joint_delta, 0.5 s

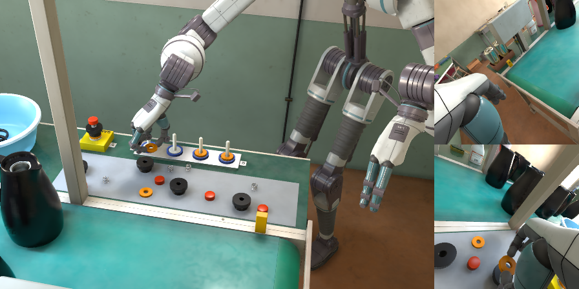R joints 54 29 -47 100 17 -79 51, 745 -100 88, 1 1 -100, 100 -6 0, 17, tips 24 31 133, 26 83 135, 8 55 85. L joints 14 39 27 128 35 -96 21, 516 522 251, 0 0 -100, -94 -34 0, 119, tips 21 14 152, 30 -130 154, 6 -130 154. Torso joints 513. Base. Camera 1369 933 992, -53 -61 -59, -77 64 3

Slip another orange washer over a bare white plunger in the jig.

R436578511657505442543496t500502499i501496499m500500500 L500500498499499500500500m500500500 B500500500
